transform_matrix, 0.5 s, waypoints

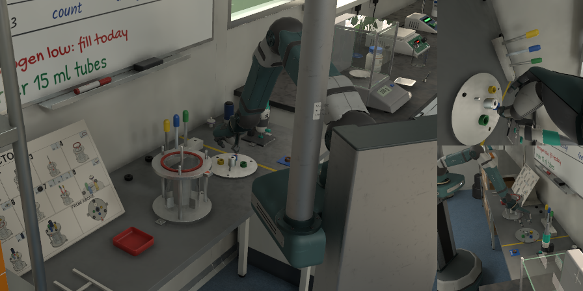R 722 43 86, 34 -37 -86, 80 60 5, 24, tips 15 20 125, 15 73 126, 6 43 74. Base. Camera -896 620 956, 85 -28 -45, -30 -95 2
matrix: -0.498 0.798 0.340 0.722 0.706 0.600 -0.375 0.043 -0.503 0.054 -0.862 0.086; gripper: 0.024; thumb: 0.015 0.020 0.125; index: 0.015 0.073 0.126; middle: 0.006 0.043 0.074
base: 0.000 0.000 0.000

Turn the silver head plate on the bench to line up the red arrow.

matrix: -0.537 0.748 0.391 0.737 0.605 0.664 -0.440 0.028 -0.588 0.001 -0.809 0.057; thumb: 0.015 0.020 0.124; middle: 0.006 0.044 0.074
